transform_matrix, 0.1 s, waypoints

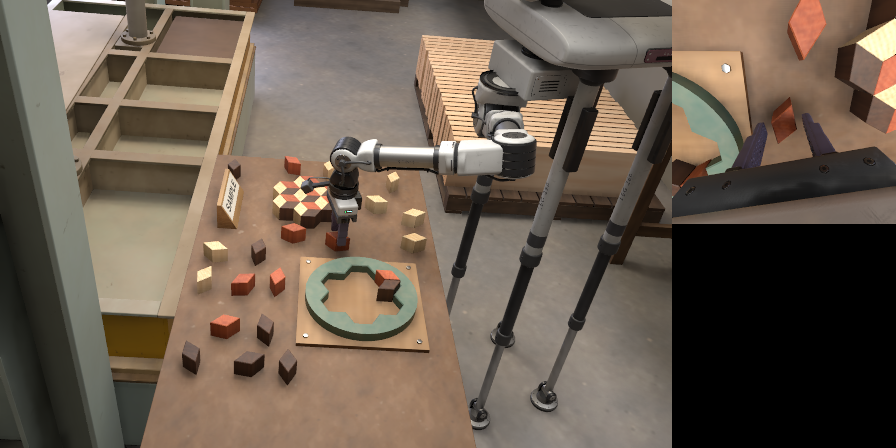R 708 161 45, -1 0 -100, -5 -100 0, 50. Base. Camera 1164 1357 1020, -28 -75 -59, -95 29 9
matrix: 0.999 -0.050 -0.006 0.708 -0.050 -0.999 -0.002 0.161 -0.006 0.002 -1.000 0.045; gripper: 0.050
base: 0.000 0.000 0.000

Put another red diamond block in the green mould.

matrix: 0.999 -0.051 -0.006 0.708 -0.051 -0.999 -0.001 0.161 -0.006 0.002 -1.000 0.046; gripper: 0.010
